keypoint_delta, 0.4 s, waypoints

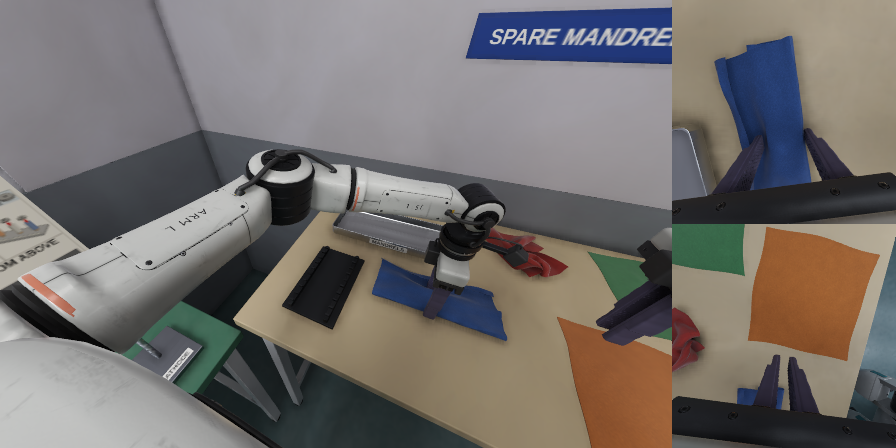R 455 368 170, -1 100 0, -39 0 -92, 14. L 222 466 288, 0 100 0, -39 0 -92, 68. Base. Head 25 40. Camera 1331, 0 64 77, 100 0 0

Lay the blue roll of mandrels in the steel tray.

R499500499502500502502500502 L500500498502501508498499500 B500500500
